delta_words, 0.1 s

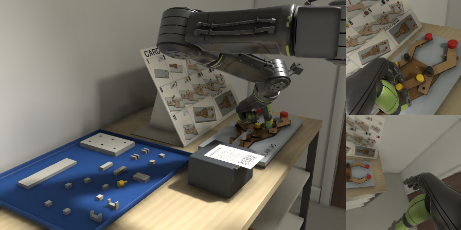R 533 88 1046, 0 100 0, -29 0 96, 96, tips 15 -12 123, 21 106 124, 4 106 125, -13 107 122, -28 104 102. L 253 405 1041, 25 96 14, 55 -2 -84, 7, tips 18 -31 107, 19 -60 109, 6 -45 63, -10 -43 56, -22 -42 51. Base. Camera 450, 0 33 94, 100 0 0

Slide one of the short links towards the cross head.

R right 0 L down 1 near 1 cw 8 tipright 1 close 7t500494497i501509496m500501500r500500500l500500500 B500500500
